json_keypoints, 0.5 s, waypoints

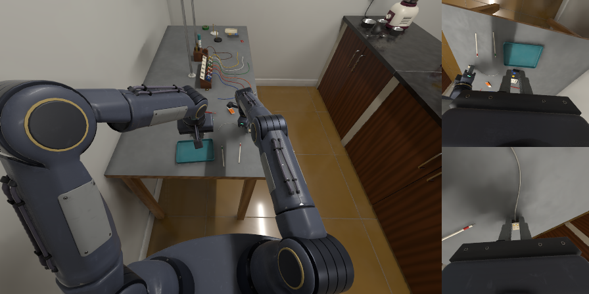R 696 -247 16, 1 -18 -98, 82 -56 11, 16. L 512 7 225, 31 -2 -95, 4 100 0, 16. Camera 47 -11 767, 59 -9 -80, -14 -99 0
{"right": {"points": [694.4, -225.7, 134.1, 681.1, -237.2, 14.0, 710.3, -257.1, 18.0]}, "left": {"points": [474.6, 9.0, 339.1, 512.4, 24.9, 224.9, 510.9, -11.0, 225.0]}}

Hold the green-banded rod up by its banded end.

{"right": {"points": [694.1, -226.4, 148.9, 687.8, -242.5, 29.8, 704.1, -253.8, 32.1]}, "left": {"points": [484.0, -4.7, 327.5, 523.6, 11.0, 213.9, 522.1, -24.9, 214.1]}}
